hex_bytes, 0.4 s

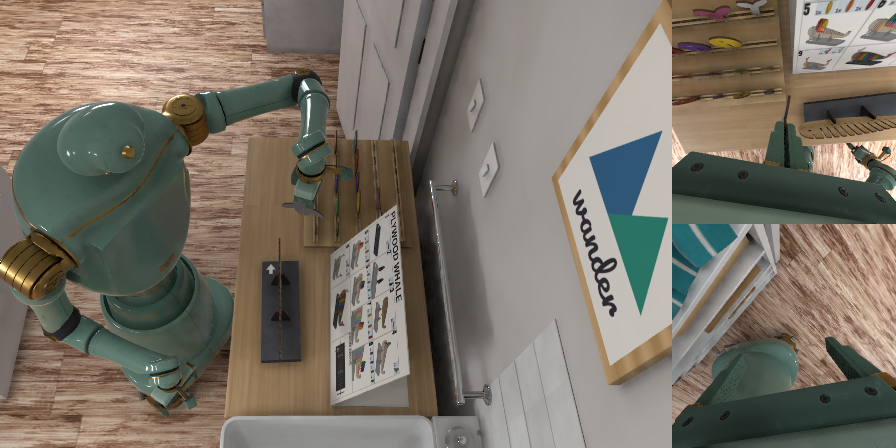R -349 1591 432, 0 100 0, -52 0 -86, 110. L -3 1176 802, 0 100 1, -30 1 -96, 3. Base. Camera 2200, 4 85 53, 100 -5 0

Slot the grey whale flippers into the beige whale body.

8008008008008008000006B3C0D83281281A437FFF800800800
